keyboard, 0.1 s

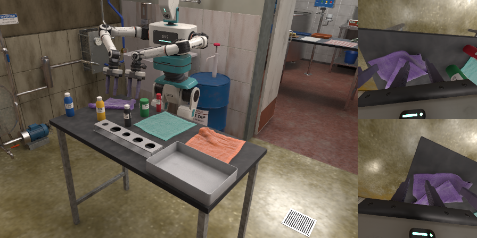R -441 738 1835, -11 97 -24, 90 0 -43, 50. L -281 727 1760, -11 97 -23, 90 0 -44, 50. Base. Camera 791, 1 45 89, 100 -3 0

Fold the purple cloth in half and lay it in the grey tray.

R> f2 s1
